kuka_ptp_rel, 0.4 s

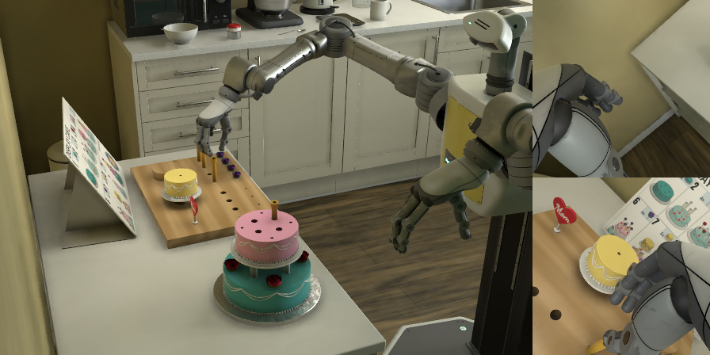R joints 83 83 -85 104 89 -42 19, 694 -381 143, 0 1 -100, 92 40 1, 29, tips 15 28 134, 26 73 136, 7 74 135, -11 43 71. L joints 83 119 -64 103 -71 69 -172, 463 499 344, 1 0 -100, -100 0 -1, 104, tips 9 10 133, 25 -112 135, 6 -113 135, -11 -113 131. Torso joints 582. Base. Camera 956 1390 947, -20 -87 -45, -97 23 -1

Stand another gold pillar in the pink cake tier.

R: PTP_REL {A1 -1.46, A2 0.08, A3 0.10, A4 -2.15, A5 2.10, A6 0.87, A7 -4.33}
R: GRIP(29.1)
